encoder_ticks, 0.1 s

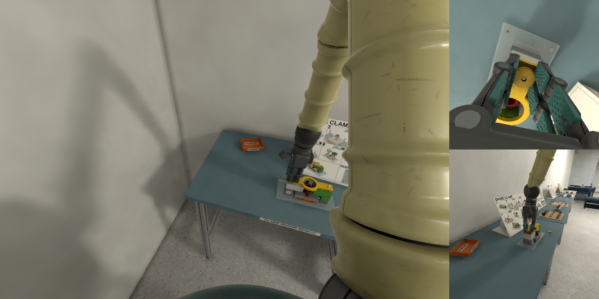R joints 146 15 -31 124 19 -20 -106, 510 -523 110, 0 -1 -100, 81 -59 0, 24. Torso joints 687. Base. Camera 129 -34 697, 71 -30 -63, -39 -92 0
3706,2213,1690,3462,2267,1819,842,24,687,0,0,2048

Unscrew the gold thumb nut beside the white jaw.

3720,2230,1700,3462,2200,1828,773,39,687,0,0,2048
